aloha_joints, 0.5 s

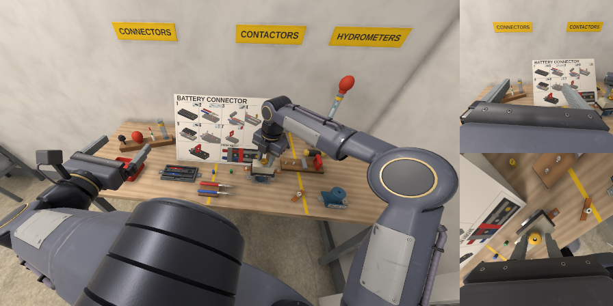R joints -22 50 27 66 -35 83 -107, 497 58 122, 0 0 -100, -37 -93 0, 37. L joints 87 -42 -9 136 84 82 60, 247 402 306, 98 20 -9, 19 -98 -10, 110. Torso joints 394. Base. Head 21 46. Camera 47 30 609, 65 25 -72, 36 -93 0
[1.526, -0.732, -0.166, 2.382, 1.458, 1.423, 1.046, 1.00, -0.376, 0.878, 0.472, 1.156, -0.620, 1.457, -1.867, 0.33, 0.394, 0.000, 0.000, 0.000, 0.368, 0.802]

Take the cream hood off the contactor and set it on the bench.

[1.526, -0.732, -0.165, 2.382, 1.458, 1.423, 1.047, 1.00, -0.502, 0.848, 0.229, 1.154, -0.452, 1.404, -0.771, 0.33, 0.394, 0.000, 0.000, 0.000, 0.370, 0.802]
